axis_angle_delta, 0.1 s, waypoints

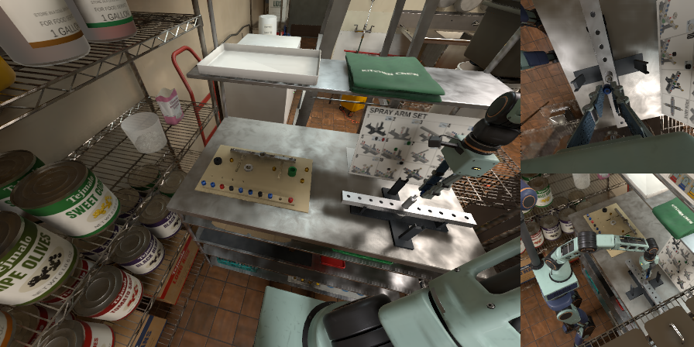R 481 -280 183, 0 1 -100, 100 1 0, 18. Base. Camera -4 154 678, 65 16 -75, 24 -97 0

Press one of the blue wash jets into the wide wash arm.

position: 0.7 -9.3 -5.8; rotation: -0.98 0.19 0.10 0.7; gripper: 0.0
base: 0.0 0.0 0.0
